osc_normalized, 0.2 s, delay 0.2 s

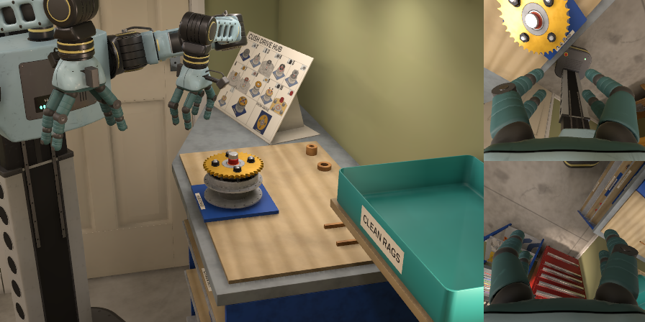R 561 -192 372, 0 0 -100, 0 100 0, 112, tips 19 -66 131, 19 66 131, -19 66 131, -19 -66 131. L 380 198 249, -12 -2 -99, 24 -97 -1, 59, tips 19 38 131, 19 -37 131, -19 -38 131, -19 37 131. Base. Camera 1507 -717 785, -66 63 -41, 69 72 0

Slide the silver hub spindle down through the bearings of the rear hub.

done
